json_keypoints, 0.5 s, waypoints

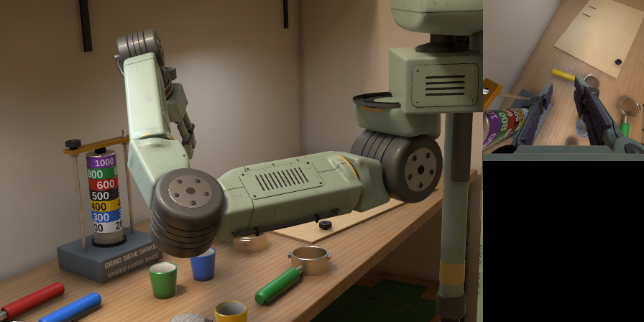R 624 -228 239, -8 -60 -79, -99 14 -1, 38. Base. Camera 352 1058 509, 11 -97 -23, -99 -10 -5
{"arm": {"points": [633.8, -155.8, 334.1, 652.8, -232.3, 239.0, 595.1, -224.0, 238.7]}, "base": [0.0, 0.0, 0.000]}

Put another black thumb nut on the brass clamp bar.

{"arm": {"points": [488.0, -239.7, 248.6, 490.9, -316.9, 152.3, 436.0, -297.3, 152.6]}, "base": [0.0, -0.1, 0.000]}
